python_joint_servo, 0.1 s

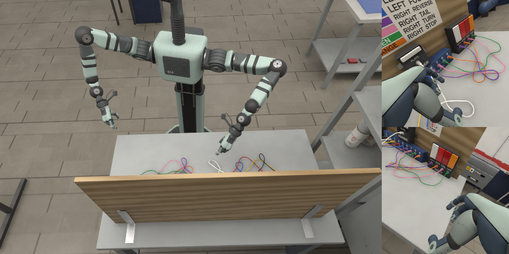R joints 144 40 -27 122 -33 -6 -48, 403 -286 147, -11 41 -91, 97 26 0, 40, tips 12 4 97, 12 76 98, 5 37 62, -8 34 55. L joints 156 80 6 119 25 -2 -54, 446 294 160, -3 -44 -90, -100 8 0, 40, tips 12 -4 97, 13 -76 98, 5 -37 63, -8 -34 56. Torso joints 832. Base. Camera 1109 347 1247, -57 -16 -81, -24 97 -3
right.servo_j([2.517, 0.695, -0.474, 2.131, -0.569, -0.111, -0.846])
right.gripper.move(0.040)
right.move_thumb(0.012, 0.004, 0.097)
right.move_index(0.012, 0.076, 0.098)
right.move_middle(0.005, 0.037, 0.062)
right.move_ring(-0.008, 0.034, 0.055)
left.servo_j([2.716, 1.388, 0.108, 2.078, 0.433, -0.033, -0.934])
left.gripper.move(0.040)
left.move_thumb(0.012, -0.004, 0.097)
left.move_index(0.013, -0.076, 0.098)
left.move_middle(0.005, -0.037, 0.063)
left.move_ring(-0.008, -0.034, 0.056)
torso.move(0.832)
base.move(0.000, 0.000, 0.000)

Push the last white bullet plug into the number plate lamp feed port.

right.servo_j([2.515, 0.697, -0.474, 2.128, -0.569, -0.112, -0.846])
right.gripper.move(0.041)
right.move_thumb(0.012, 0.003, 0.098)
right.move_index(0.013, 0.076, 0.098)
left.servo_j([2.940, 1.357, -0.179, 2.113, 0.372, -0.148, -1.085])
left.move_thumb(0.012, -0.003, 0.097)
left.move_index(0.013, -0.076, 0.099)
